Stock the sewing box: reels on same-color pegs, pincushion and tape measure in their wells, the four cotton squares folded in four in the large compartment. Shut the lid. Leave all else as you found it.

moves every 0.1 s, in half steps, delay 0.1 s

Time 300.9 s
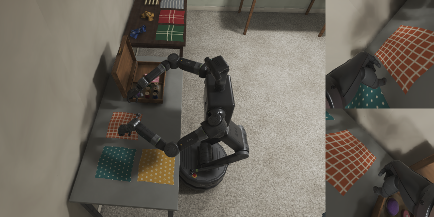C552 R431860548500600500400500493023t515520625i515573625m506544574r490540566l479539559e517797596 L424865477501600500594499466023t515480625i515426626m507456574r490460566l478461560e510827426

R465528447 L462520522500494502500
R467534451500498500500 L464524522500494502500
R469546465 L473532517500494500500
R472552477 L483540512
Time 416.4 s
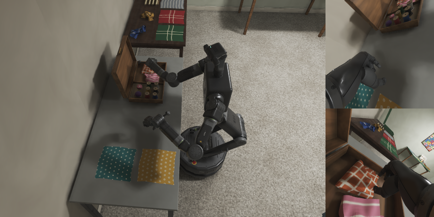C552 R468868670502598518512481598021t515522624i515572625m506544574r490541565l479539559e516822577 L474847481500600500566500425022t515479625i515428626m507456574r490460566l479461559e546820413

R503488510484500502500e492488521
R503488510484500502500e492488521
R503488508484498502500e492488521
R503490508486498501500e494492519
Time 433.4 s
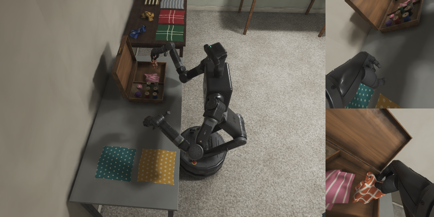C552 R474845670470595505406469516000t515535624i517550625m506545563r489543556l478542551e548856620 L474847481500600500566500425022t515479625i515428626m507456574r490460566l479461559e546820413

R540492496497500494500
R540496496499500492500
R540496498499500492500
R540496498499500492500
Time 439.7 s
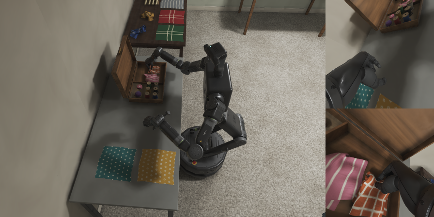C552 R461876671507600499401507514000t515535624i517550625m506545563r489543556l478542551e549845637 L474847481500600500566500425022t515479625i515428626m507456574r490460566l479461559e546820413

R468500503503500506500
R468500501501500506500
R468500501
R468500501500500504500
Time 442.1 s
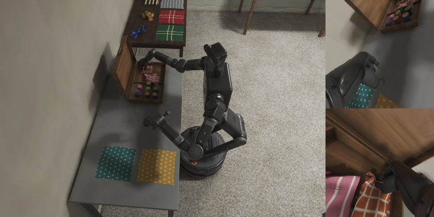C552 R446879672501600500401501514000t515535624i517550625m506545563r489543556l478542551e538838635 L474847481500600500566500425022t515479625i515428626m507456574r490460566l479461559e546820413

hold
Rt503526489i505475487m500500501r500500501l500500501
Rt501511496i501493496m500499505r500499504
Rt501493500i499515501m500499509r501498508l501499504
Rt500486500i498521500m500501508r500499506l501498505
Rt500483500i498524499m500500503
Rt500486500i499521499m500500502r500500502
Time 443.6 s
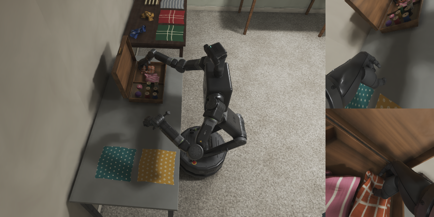C552 R446879672501600500401501514028t515516624i515574625m506543574r490540566l479539559e538838635 L475847481500600500566500425022t515479625i515428626m507456574r490460566l479461559e546820413

Rt500504501
Rt500505501
hold
Rt500505500
R502502502t500505499
hold
Rt500505499
R500500500
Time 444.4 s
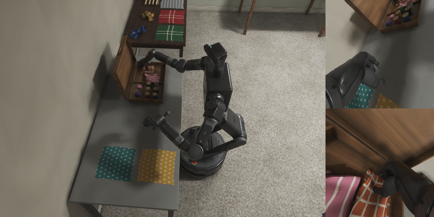C552 R447879672501600500401501514022t515522624i515574625m506543574r490540566l479539560e539838635 L475847481500600500566500425022t515479625i515428626m507456574r490460566l479461559e546820413

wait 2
Rt501501500
R500500500500500504500
R496498500501500508500t501500500
R494498501499500510500
R494500501499500512500
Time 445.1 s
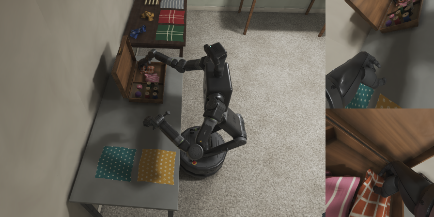C552 R446879672498600501401498514022t515522624i515574625m506543574r490540566l479539560e539839635 L474847481500600500566500425022t515479625i515428626m507456574r490460566l479461559e546820413

R494500503501500512500t501500500
R494500503501500512500t501500500
R492500503501500512500t500501500
R492502501501500512500t499500500
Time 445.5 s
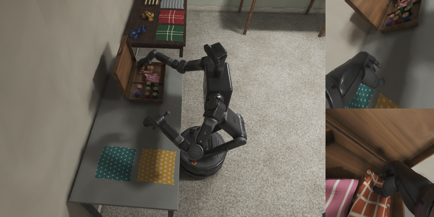C552 R444879672490600501401490514023t516520624i515574625m506543574r490540566l479539560e541840634 L475847481500600500566500425022t515479625i515428626m507456574r490460566l479461559e546820413

R492502501501500512500
R494502501501500512500
R494502503501500512500
R494502503499500512500
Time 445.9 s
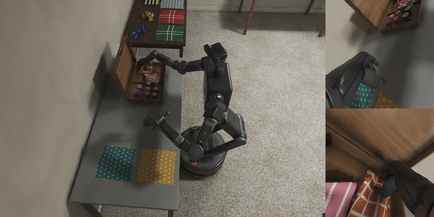C552 R442878672483599502402483514023t515520624i515574625m506543574r490540566l479539560e542842634 L475847481500600500566500425022t515479625i515428626m507456574r490460566l479461559e546820413

R494502503499500512500
R494502501501500512500
R492502501501498512500
R492502501501500512500
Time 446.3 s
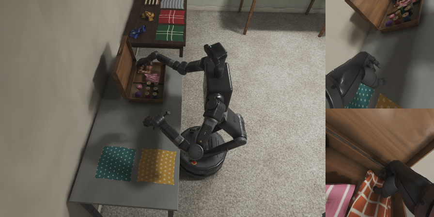C552 R440878673475597502404475514023t515520624i515574625m506543574r490540566l479539560e543844633 L475847481500600500566500425022t515479625i515428626m507456574r490460566l479461559e546820413

R494502501501500510500
hold
hold
hold
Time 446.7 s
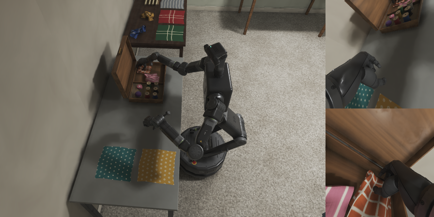C552 R439877673470596503405470514022t515521624i515573625m506543574r490540566l479539560e544845633 L475847481500600500566500425022t515479625i515428626m507456574r490460566l479461559e546820413

hold
R502496500
R504490500
R504478500t500499501
R508466497
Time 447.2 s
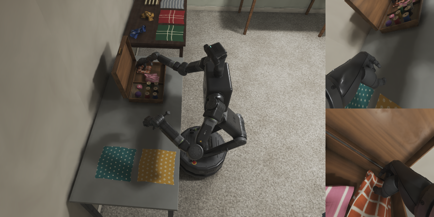C552 R439876673470596502405470514023t515520624i515573625m506543574r490540566l479539560e544845633 L474847481500600500566500425022t515479625i515428626m507456574r490460566l479461559e546820413

R513458493500504498500
R517456488499506494500
R518460482497508492500t500500499
R520468478497508490500
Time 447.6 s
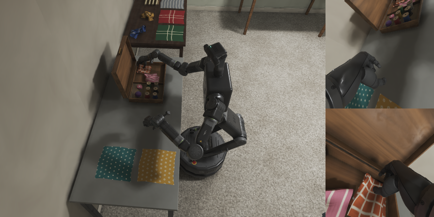C552 R442868671474596503405473517023t515520625i515573625m506543574r490540566l479539560e545846633 L475847481500600500566500425022t515479625i515428626m507456574r490460566l479461559e546820413

R522474476499510488500
R522474478499510488500
R522474476499510488500
R522476476497510488500
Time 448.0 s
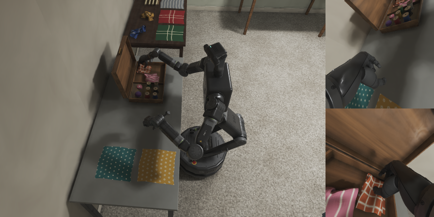C552 R447862665483598504405482525023t515520624i515573625m506543574r490540566l479539560e546847632 L474847481500600500566500425022t515479625i515428626m507456574r490460566l479461559e546820413

R524476476497510488500
R524476478499510490500
R522478476499510490500
R522480474497512490500
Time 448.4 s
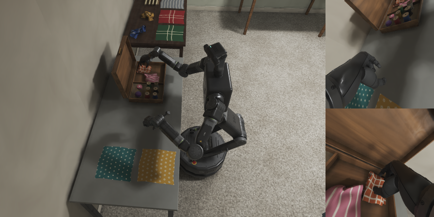C552 R451859661489599503406489532023t515520624i515573625m506543574r490540566l479539560e545848631 L474847481500600500566500425022t515479625i515428626m507456574r490460566l479461559e546820413

R519480472497512490500
R519482470497514492500
R519482470497514492500
R521484472497514492500
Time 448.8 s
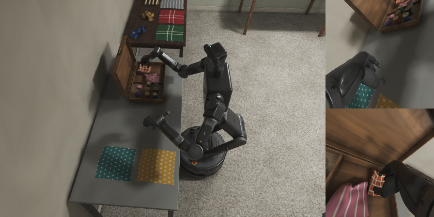C552 R455855655495600502409495541023t515520624i515573625m506543574r490540566l479539560e544849628 L474847481500600500566500425022t515479625i515428626m507456574r490460566l479461559e546820413

R518486474497512494500
R516488478498510496500
R511490487498508496500
R507494491
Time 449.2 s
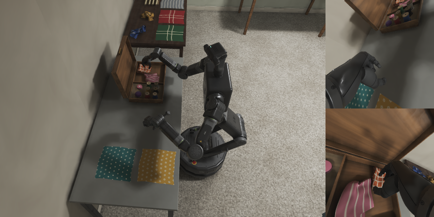C552 R458853650499600501412499548023t515520624i515573625m506543574r490540566l479539560e543849626 L474847481500600500566500425022t515479625i515428626m507456574r490460566l479461559e546820413

hold
hold
hold
R504500500500498500500
R504502496500496500500
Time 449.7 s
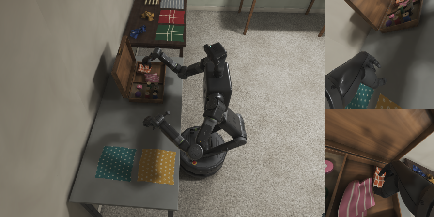C552 R459853650499600500412499548023t515520624i515573625m506543574r490540566l479539560e543849626 L474847481500600500566500425022t515479625i515428626m507456574r490460566l479461559e546820413

R505508493500492500500
R505512489500490500500
R507516485500486500500
R506518483500484500500
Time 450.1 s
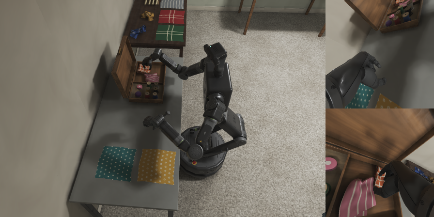C552 R459856647500600500408499540023t515520624i515573625m506543574r490540566l479539560e545851625 L474847481500600500566500425022t515479625i515428626m507456574r490460566l479461559e546820413

R508520483500482498500
R508520483498482498500
R506520483498482500500
R506522483500484500500
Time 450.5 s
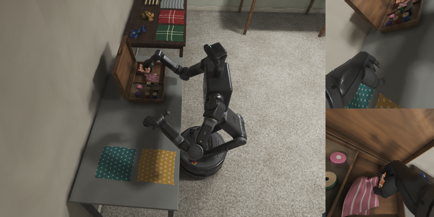C552 R460860644500600500405500530023t515520624i515573625m506543574r490540566l479539560e548853625 L474847481500600500566500425022t515479625i515428626m507456574r490460566l479461559e546820413

R508520483500484500500
R508520483500484500500
R507526487500484500500
R505532489500486500500
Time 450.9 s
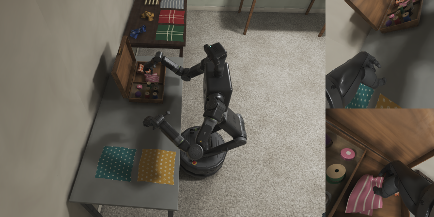C552 R462865641501600500402501519023t515520624i515573625m506543574r490540566l479539560e551856625 L474847481500600500566500425022t515479625i515428626m507456574r490460566l479461559e546820413

R505538493
R504542496500494500500
R504538498
R504532500500496500500
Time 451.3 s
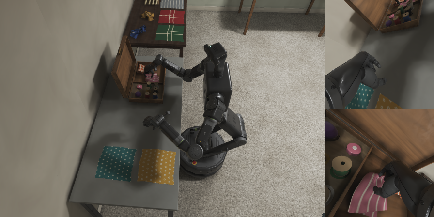C552 R462874639501600500401501514023t515520624i515573625m506543574r490540566l479539560e555858624 L474847481500600500566500425022t515479625i515428626m507456574r490460566l479461559e546820413

R502522500
R502514500
hold
hold
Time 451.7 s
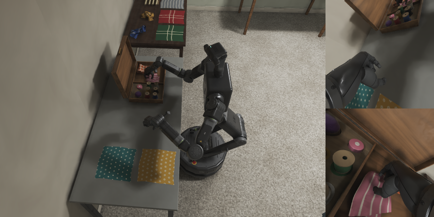C552 R462877639501600500401501513024t515520624i515573625m506543574r490540566l479539560e556859624 L474847481500600500566500425022t515479625i515428626m507456574r490460566l479461559e546820413

hold
R502500502
R502502502
R502504500i501500500
R500504500
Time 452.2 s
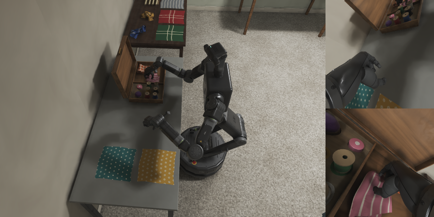C552 R462878639501600500401501513024t515520624i515574625m506543574r490540566l479539560e556859624 L474847481500600500566500425022t515479625i515428626m507456574r490460566l479461559e546820413

R500506500
R502504500i500499500
R502504500
R502504500
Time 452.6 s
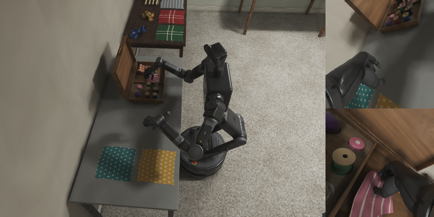C552 R462879639501600500401501513023t515520624i515573625m506543574r490540566l479539560e556859624 L474847481500600500566500425022t515479625i515428626m507456574r490460566l479461559e546820413

R502506502
R502506502t500500501i499500500
hold
hold
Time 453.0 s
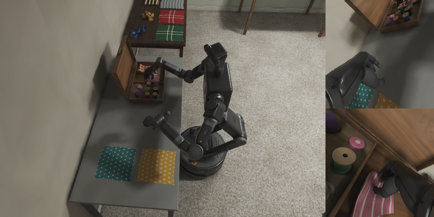C552 R462879639501600500401501513023t515521625i515573625m506543574r490540566l479539560e556859624 L475847481500600500566500425022t515479625i515428626m507456574r490460566l479461559e546820413

R502506500
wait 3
R502506502t500506500i500495500
R502506502498500498500
Rt500507500i500495500
R500504502t501507499i501494500
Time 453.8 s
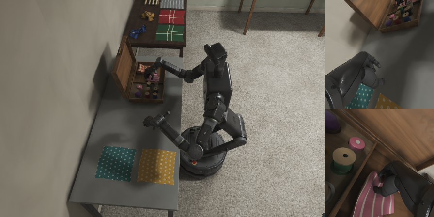C552 R462879639501600500401501513019t514523625i515570626m507543574r490540566l479539560e556859624 L475847481499600500566500425022t515479625i515428626m507456574r490460566l479461559e546820413

Rt501508499
Ri501494500
Rt500505500i500493500
Rt500504500
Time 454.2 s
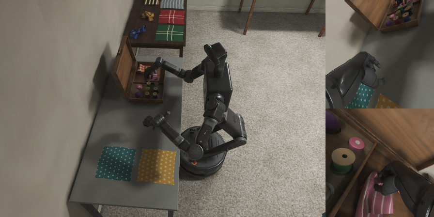C552 R462879639501600499401501513011t515529624i515567626m507543574r490540566l479539560e556859624 L475847481500600500566500425022t515479625i515428626m507456574r490460566l479461559e546820413

Rt500505500i501492499
Rt500506499i501491499
Rt500506499i501492499
Rt500507499i500497499
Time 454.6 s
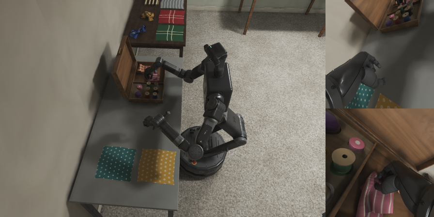C552 R462879639501600500401501513006t515532625i515561626m507543574r490540566l479539560e556859624 L475847481500600500566500425022t515479625i515428626m507456574r490460566l479461559e546820413

hold
Rt500502499i500497499
Rt501511496i502486496m500500498r500500499l500500499
Rt502521492i504476491m500500497r500500497l500500497
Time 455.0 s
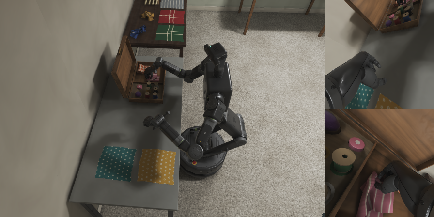C552 R462879639501600499401501513001t515535624i516559626m507543574r490540566l479539559e556859624 L475847481500600500566500425022t515479625i515428626m507456574r490460566l479461559e546820413

Rt503527488i506470486m500500497
Ri505474487m500500497r500500497l501500497
Rm500500497r500500497
R502504500m500500497l501501498
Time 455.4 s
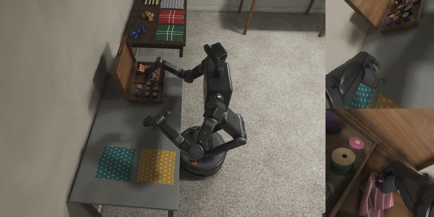C552 R462879639501600500401501513000t516538623i517553624m507543570r490540562l479539556e556859624 L475847481500600500566500425022t515479625i515428626m507456574r490460566l479461559e546820413

Rm500500497r500500497l500501498
Rt503524489m500500497l500500498
Rm500500497r500501497l500500498
R500498500500500500500m500500497l500501498
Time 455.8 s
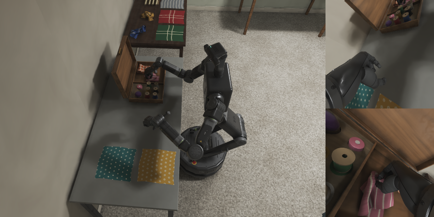C552 R462879639501600500401501513000t516538623i517553624m507544566r490540559l479540553e556859624 L475847481500600500566500425022t515479625i515428626m507456574r490460566l479461559e546820413

R502498500m500500497r500501498
R504496500m500501498r500501498l500501499
R506488501500500502500l500501499
R506476501501500506500i504476488m500501499r500501499
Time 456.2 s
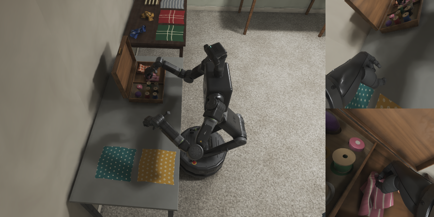C552 R463877639500600500401500513000t516539623i517553624m507545563r490541557l478542551e556859624 L474847481500600500566500425022t515479625i515428626m507456574r490460566l479461559e546820413

R506468501501500506500r499502499
R506462501501498506500t502525489
R506460503501498506500i504475487
R510460503501500506500
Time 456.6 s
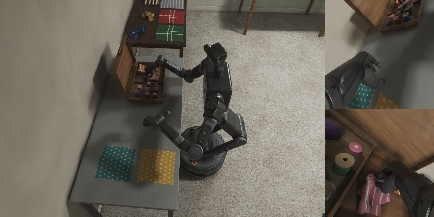C552 R463871640496600500401496512000t516538623i517553625m507545563r490543556l478542551e557859625 L474847481500600500566500425022t515479625i515428626m507456574r490460566l479461559e546820413

R512462503501500506500
R512462503
R512462503500500504500
R513460505
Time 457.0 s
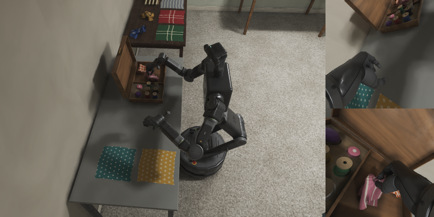C552 R465863640493600501401493512000t516538623i517553625m507545563r490543556l478542551e557858627 L474847481500600500566500425022t515479625i515428626m507456574r490460566l479461559e546820413

R515460505500500504500
R515460505500500504500
R514462503500500504500
R512460503500500504500
